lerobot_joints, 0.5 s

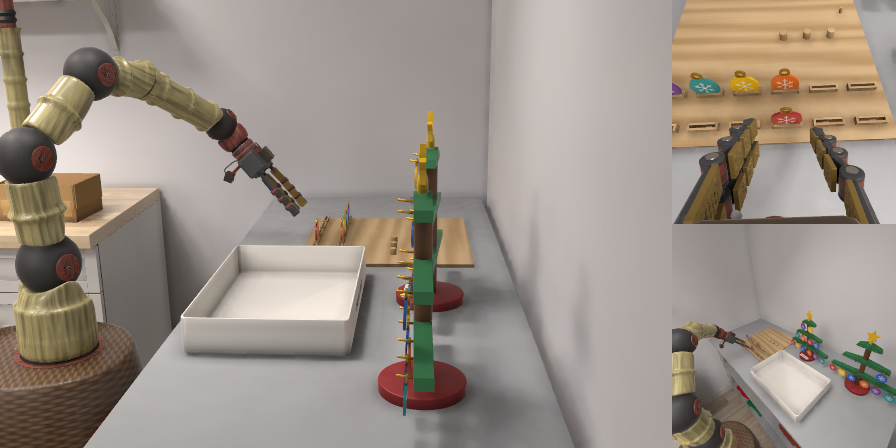R joints -46 -6 45 77 -46 52 89, 580 342 946, 62 -18 -77, -28 -96 0, 56. Torso joints 14. Base. Camera 351 -1554 1410, 17 95 -26, 98 -18 -3
{"j1.pos": -46.0, "j2.pos": -5.5, "j3.pos": 45.3, "j4.pos": 77.4, "j5.pos": -46.5, "j6.pos": 51.8, "j7.pos": 88.7, "grip.pos": 43, "t1.pos": 13.8, "forward.pos": 0.0, "left.pos": 0.0, "turn_left.pos": 0.0}

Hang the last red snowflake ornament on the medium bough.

{"j1.pos": -43.1, "j2.pos": -2.5, "j3.pos": 47.9, "j4.pos": 76.3, "j5.pos": -49.4, "j6.pos": 46.8, "j7.pos": 90.9, "grip.pos": 43, "t1.pos": 13.8, "forward.pos": 0.0, "left.pos": 0.0, "turn_left.pos": 0.0}
